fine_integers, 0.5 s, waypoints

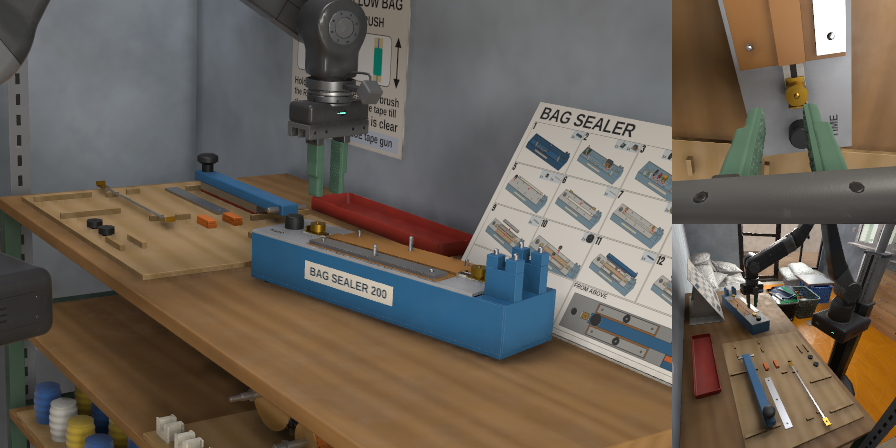R 531 -258 143, 0 1 -100, -100 10 0, 29. Base. Camera -607 -1275 461, 73 64 -24, 67 -75 4
53058,-25834,14302,-21049,23210,65,2854,0,0,0

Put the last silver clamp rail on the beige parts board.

47685,-39839,13898,-21745,22677,9,2854,7,-2,-2
